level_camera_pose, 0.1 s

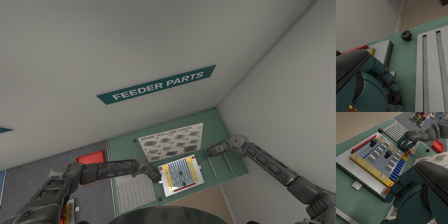R 302 853 32, 0 100 0, -93 0 -38, 28, tips 15 25 124, 24 68 125, 7 69 125, -10 40 66. L -94 972 -124, -1 100 0, -74 -1 68, 19, tips 15 -29 125, 24 -64 126, 6 -64 126, -10 -40 66. Base. Head 0 69. Camera 992, 0 93 36, 100 0 0
R575713258500600500407500462028t500500500i500500500m500500500r500500500 L476743219499600500426499568019t500500500i500500500m500500500r500500500 B500500500 E500500

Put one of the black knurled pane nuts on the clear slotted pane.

Ri500501500 L476743219499600500426499568003t500494498i500503499m500501499r500500498 E500499
